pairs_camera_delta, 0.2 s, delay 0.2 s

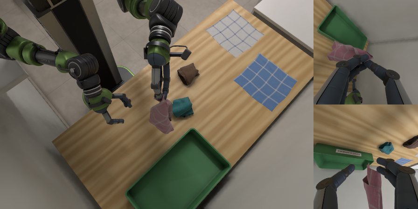R -130 32 758, 59 41 70, 31 -91 27, 50, tips 0 -34 145, 12 33 146, -12 33 147. L 10 -29 556, 3 93 36, -31 35 -88, 0, tips 0 4 144, 12 -2 146, -12 -3 146. Base. Camera 1750, 1 -33 -94

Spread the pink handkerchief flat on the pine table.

R: position x=+5 y=-27 z=-44 rotation rx=-7.0 ry=+13.1 rz=+4.4 thumb thumb_x=+0 thumb_y=+0 thumb_z=+0 index index_x=+0 index_y=+0 index_z=+0 middle middle_x=+0 middle_y=+1 middle_z=+0 | L: position x=+0 y=+0 z=+0 rotation rx=-0.1 ry=+0.0 rz=+0.0 thumb thumb_x=+0 thumb_y=-21 thumb_z=-13 index index_x=+0 index_y=+19 index_z=-11 middle middle_x=+0 middle_y=+19 middle_z=-11 | base forward=+0 left=+0 turn_left=+0.0
